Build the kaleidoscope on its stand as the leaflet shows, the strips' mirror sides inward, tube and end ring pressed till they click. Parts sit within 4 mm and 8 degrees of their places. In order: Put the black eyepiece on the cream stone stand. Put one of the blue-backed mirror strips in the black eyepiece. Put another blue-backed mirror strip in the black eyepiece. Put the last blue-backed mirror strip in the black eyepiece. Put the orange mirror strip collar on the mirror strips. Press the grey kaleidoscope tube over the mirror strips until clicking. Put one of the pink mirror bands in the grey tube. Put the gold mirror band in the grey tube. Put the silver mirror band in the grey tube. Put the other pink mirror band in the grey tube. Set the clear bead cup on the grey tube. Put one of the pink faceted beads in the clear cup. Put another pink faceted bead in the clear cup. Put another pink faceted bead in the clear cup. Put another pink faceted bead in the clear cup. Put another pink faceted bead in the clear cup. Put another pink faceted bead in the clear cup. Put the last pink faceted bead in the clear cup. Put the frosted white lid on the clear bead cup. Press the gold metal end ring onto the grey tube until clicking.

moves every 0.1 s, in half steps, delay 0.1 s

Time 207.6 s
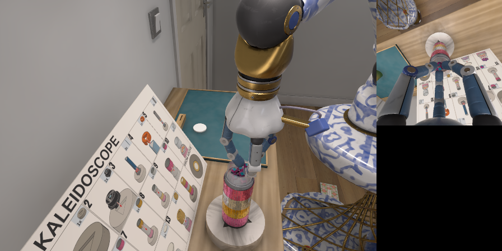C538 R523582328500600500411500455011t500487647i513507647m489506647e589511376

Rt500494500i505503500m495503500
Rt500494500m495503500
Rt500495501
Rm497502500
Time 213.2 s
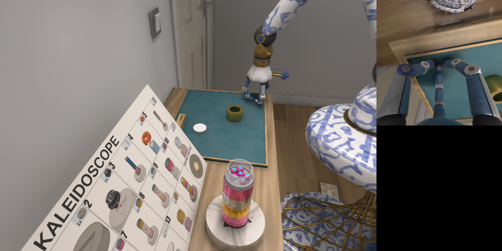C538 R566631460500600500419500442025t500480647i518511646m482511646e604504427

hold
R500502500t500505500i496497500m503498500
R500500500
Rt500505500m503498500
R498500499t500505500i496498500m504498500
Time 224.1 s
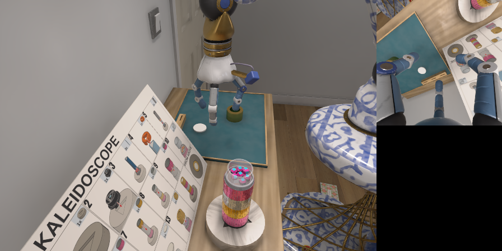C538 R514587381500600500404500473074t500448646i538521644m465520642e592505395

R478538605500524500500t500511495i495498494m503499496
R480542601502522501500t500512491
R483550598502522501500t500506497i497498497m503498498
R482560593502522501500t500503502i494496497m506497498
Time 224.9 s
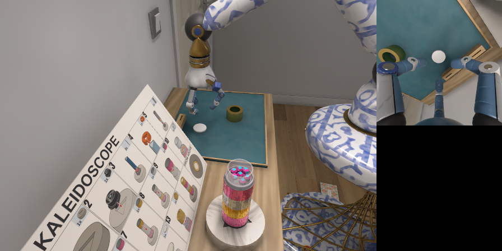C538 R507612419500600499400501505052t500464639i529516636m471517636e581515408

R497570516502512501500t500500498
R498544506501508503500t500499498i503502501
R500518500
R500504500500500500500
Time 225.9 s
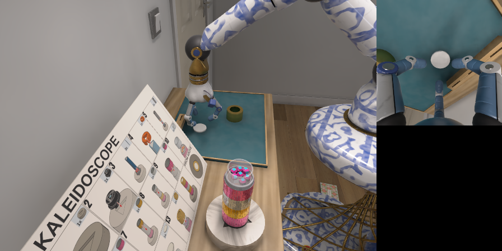C538 R506625422500600500401500513055t500464637i531518637m469518636e576521410

R498534493
R498544493
R501542498
R500534500
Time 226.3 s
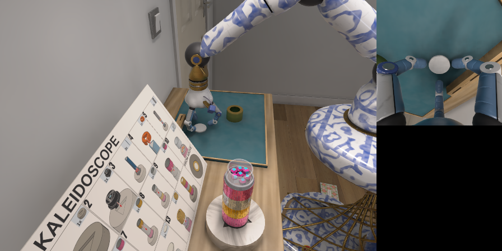C538 R506629421500600500401500512055t500464637i531518637m469518636e573523410

R500526500
R500520500
Rm500500501
Ri500500502m500500502
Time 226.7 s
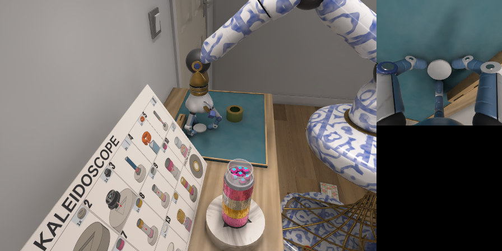C538 R506634421500600500401500512054t500465635i531518635m469517635e572525410

hold
Rt500502499i497498498m503498498
Rt500506498i495497498m505497498
Ri495497498
Ri495498499m505498499
Rt500498502i499500500m505498500
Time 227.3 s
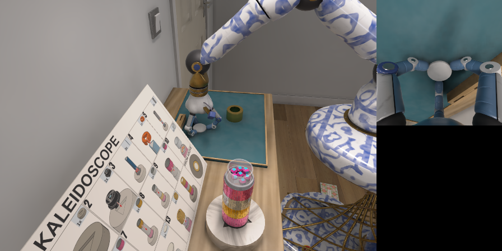C538 R506635421500600500401500512046t500470632i527515632m473515632e572525410

Ri499499500m502500500
Rt500500502i496498499m503498499
Rt500501501i495497498m504498498
Rt500502501i494497498m505497498
Ri495497499
Rm504498499
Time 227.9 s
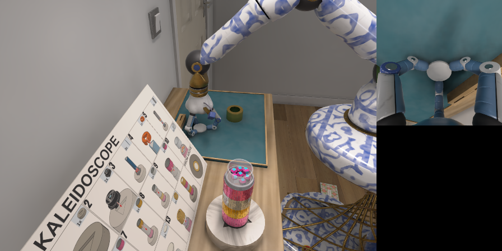C538 R506635421500600500401500512043t500469632i526514632m475514631e572526410

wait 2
R500508500
R500504500
R500500500
R500496500
R500492500
R500484500t500503499i496497498m504497499
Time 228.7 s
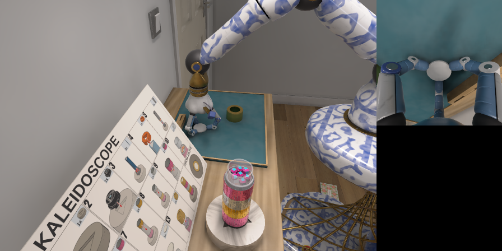C538 R506634421501600500401501512043t500470633i526514632m474514632e572525410

R501468498
R501454490t500503498
R505442474e521470476
R508434454
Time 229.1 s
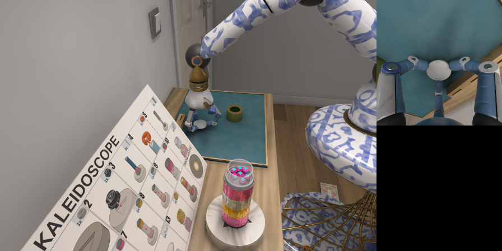C538 R506629420500600500401500513043t500469633i526514632m474513632e574522410

R510430434
R514430418
R513432407
R515436403
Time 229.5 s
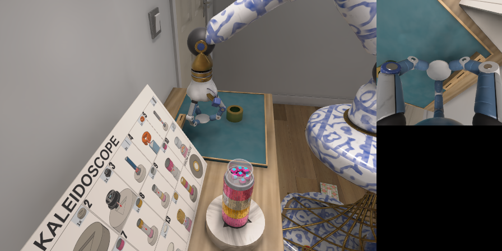C538 R508614407500600500401500513043t500469633i526514632m474513632e581514402

R515440402
R515442402
R515444402
R515444402
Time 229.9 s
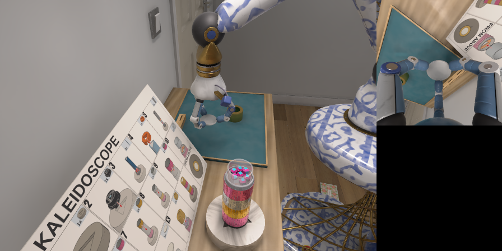C538 R511601387500600501401500513043t500469633i526514632m474513632e587509394

R515444402
R515442402498500499500
R515444402
R516446400
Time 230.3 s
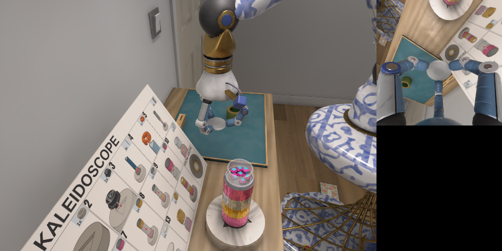C538 R514589366500600500401500513043t500469633i526514632m474513632e591507387

R516450400
R515460402
R515480410
R512502424t500504498i497497499m503498499
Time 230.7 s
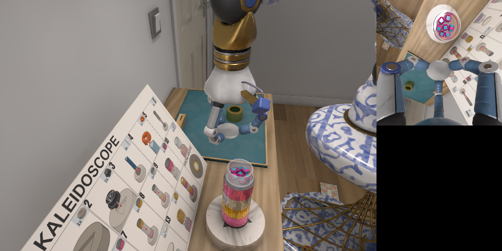C538 R517579345500600500401500513043t500469633i526514632m474513632e591509379

R506520451
R503530478
R503522492
hold
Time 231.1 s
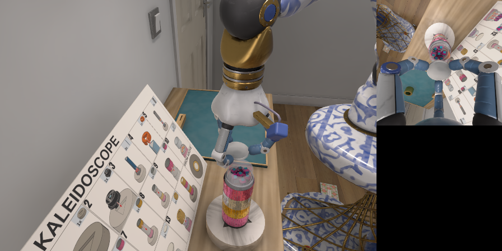C538 R519582334500600500401500513043t500470632i526514633m474513633e589512374

R500500500
hold
hold
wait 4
R502500494
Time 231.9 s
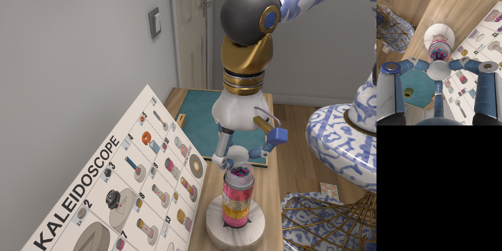C538 R519583333500600500401500513043t500470632i526514633m474513633e589512374

R505500487
R507502481
R507506481
R505508487
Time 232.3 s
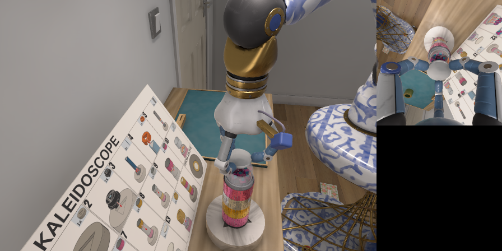C538 R520583331500600500401500513043t500470632i526514633m474513633e589512373

R503510492
R501510498
R500510500
R502510501
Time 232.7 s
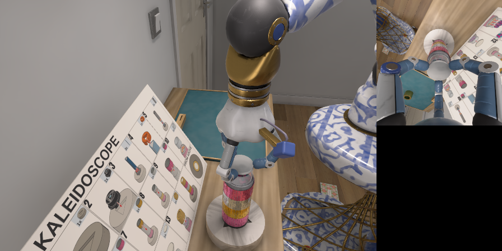C538 R520586329500600500401500513043t500470632i526514633m474513633e589513372

R502510501
hold
hold
hold
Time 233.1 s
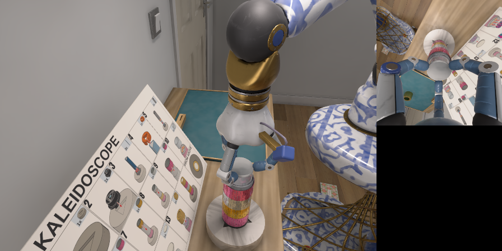C538 R520587329500600500401500513044t500470632i526514633m474514633e589513372

R500500500t500502499i498499499m501499499
Rt500499500i499500500m501500500
R500498500i501500500m499500500
Rt500498500i502501500m499501500
Rt500498500i502501500m498501500
Rt500497501i503501502m497502501
Rt500495506i504503506m495504506
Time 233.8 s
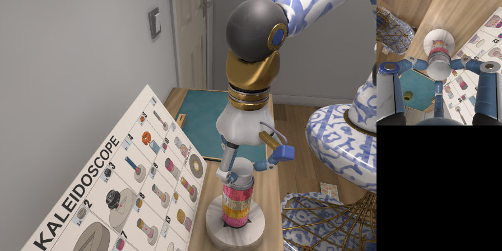C538 R520587329500600500401500513048t500467633i528515633m473514633e589513372

hold
Rt500498504i502502503
Ri500501501
R500496500i500501501
R500478500t500494506i505504507m495503507
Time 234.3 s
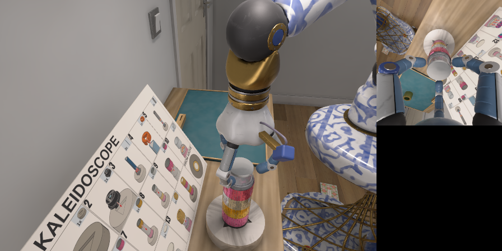C538 R520587329500600500401500513058t500463639i532518638m468518639e589513372

R501454504t500492508i507504508m493504508
R505436527t500494506
R509434554
R514462581
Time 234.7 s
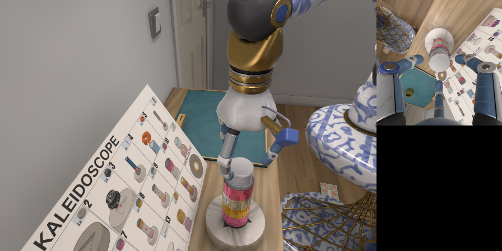C538 R521579331500600500401500513073t500456646i539522646m461522646e590511374

R516496599
R518524606
R518538606
R518544601
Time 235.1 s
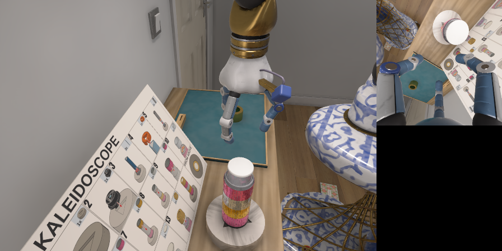C538 R524576350500600500401500513074t500455647i539522647m461522647e598503383

R518546601
R518546601
R518548601
R516548601
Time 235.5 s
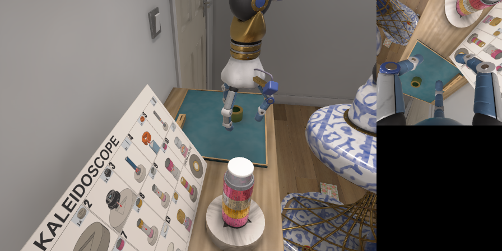C538 R528586372500600499401500513074t500455647i539522647m461522647e604499391

R516548601
R518546601
R518546601
R518548600
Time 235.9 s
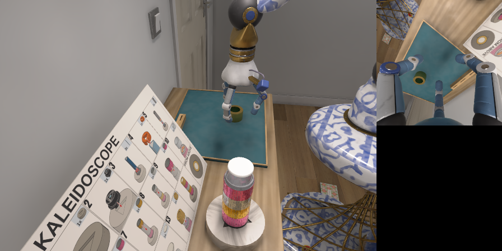C538 R531596393500600499401500513074t500455647i539522647m461522647e605498397

R518548600
R518548601
R518546601
R516546599
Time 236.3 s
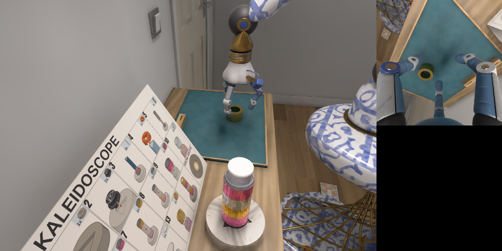C538 R535606414500600499401500512074t500455647i539522647m461522647e603499403

R516542593
R512534574502500501500
R509524554
R505514527
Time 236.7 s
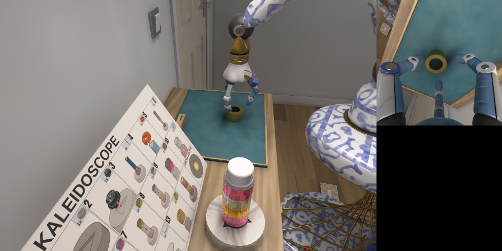C538 R538615433500600499401500512074t500455647i539522647m461522647e599502410

hold
R500500500
R500498500
hold
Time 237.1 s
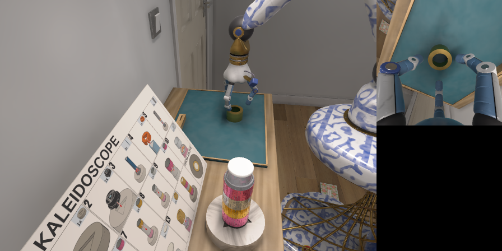C538 R539617436500600500401500512074t500455647i539522647m461522647e598503412

hold
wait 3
R500518494
R500536489
R500544494
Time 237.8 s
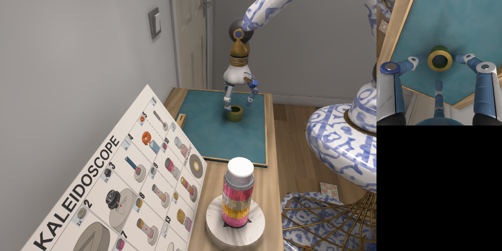C538 R539619435500600500401500512074t500455647i539522647m461522647e597503412

R501542498e475516498
R500536500e479514499
R501528498
R502514501
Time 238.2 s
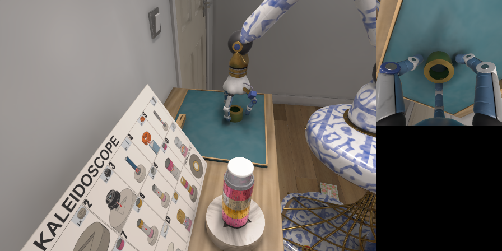C538 R539628435500600500401500513074t500455647i539522647m461522647e592507412

R500504500
hold
R500500500
Rt500503498i497499498m503499499
Rt500505495i495498495m504498496
Rt500505494i495498494m505498495
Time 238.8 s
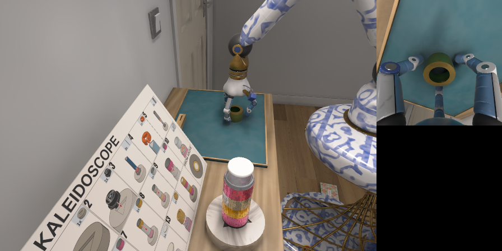C538 R539629435500600500401500512070t500457645i537521646m462522646e591507413

Rt500504494i496498494m504498494
Rt500505494i496498494m504498494
Ri496497494m504498494
Ri498498496m504498494
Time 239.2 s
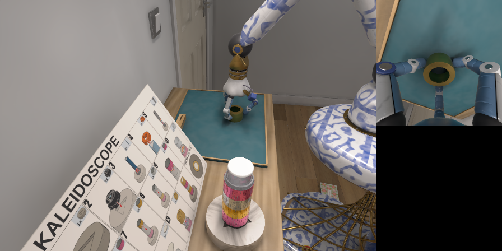C538 R539629435500600500401500512057t500464638i532519638m468519639e591507413

Rt500502502i497498500m503498500
Rt500506502i490494499m509494499
Rt500512499i483491495m515491497
Rt500514496i482490493m517490494
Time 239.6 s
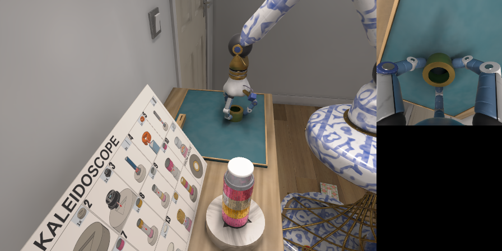C538 R539629435500600500401500512055t500464640i530517637m470517637e591507413

Rm516491494
Rt500514495i484491493
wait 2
R500484500
R499466496
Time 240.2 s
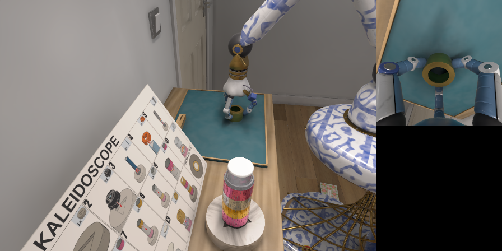C538 R539629435500600500401500512053t500465640i530517637m470517638e591507413

R495446477
R492434457
R489428435
R486428419
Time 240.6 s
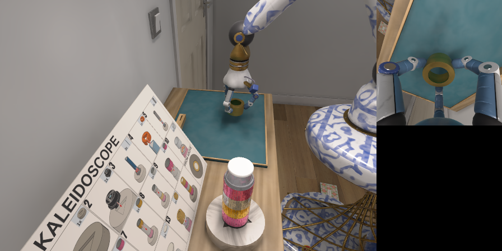C538 R538617429500600500401500512053t500465640i530517637m470517638e597503409

R484434407
R482440400t500515494i485490494
R482446400
R482448399
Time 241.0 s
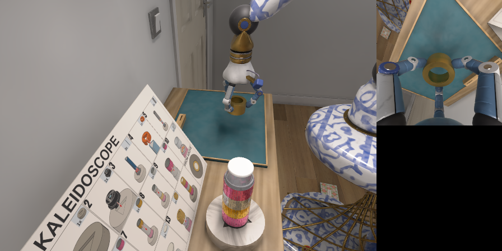C538 R534604409500600500401500513053t500465640i530517637m470517638e604499402

R482448399
R482448399
R482448399
R480448400
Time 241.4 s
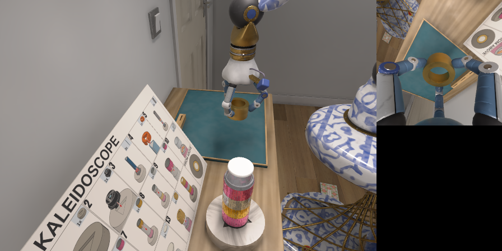C538 R531593388500600501401500513053t500465640i530517637m470517638e606498396

R481448398m515491495
R482448400
R484448399
R482448399
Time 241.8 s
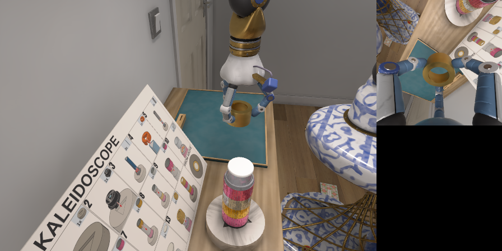C538 R527582367500600501401500513053t500465640i530517637m470517638e603500390

R481452396
R481458396
R482474399
R483492403t500515493
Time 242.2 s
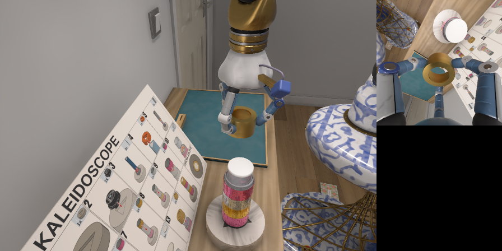C538 R522572345500600501401500513053t500465640i530517638m470517639e597505382

R488518430
R492534463
R498526489
hold
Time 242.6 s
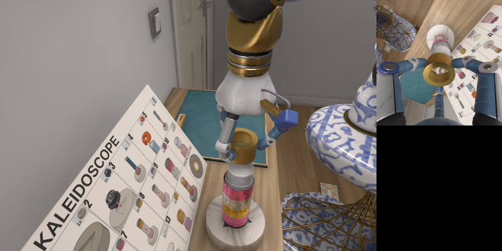C538 R520576333500600501401500513053t500465640i530518638m470518639e590511374

hold
hold
hold
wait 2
R501500492
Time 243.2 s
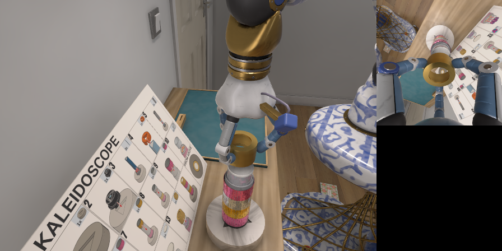C538 R520577332500600500401500513053t500465640i530518638m470518639e590511374

R502504482
R502510482
R500516487
R499518496i485490495
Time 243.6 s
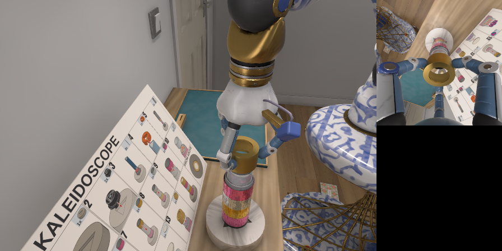C538 R520578330500600500401500513053t500465640i530518638m470518639e590512373

R501520498
R502522501
R500524500
R500524500
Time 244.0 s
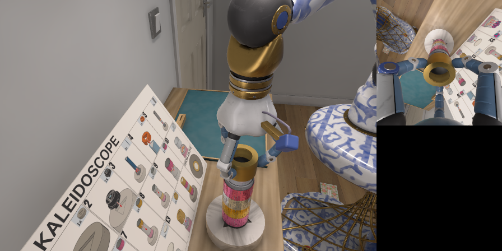C538 R521583329500600500401500513053t500466639i531518639m471518639e589513372

R500522500m514489495
R499520502
R499518502
hold
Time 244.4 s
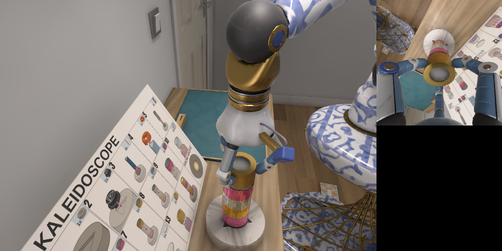C538 R520588329500600500401500513053t500466639i530518639m470518639e589513372

R502502501
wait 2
R500508500
R500514500
R500518500
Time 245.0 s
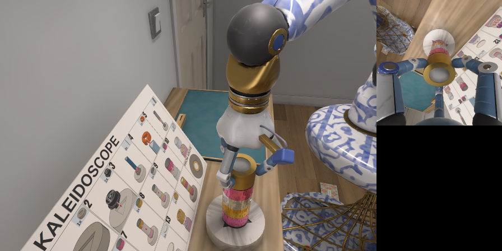C538 R520588329500600500401500513053t500466639i530518638m470517639e589513372

R500522500
R498524499t500511498i483490492m517490492
R498524499
hold
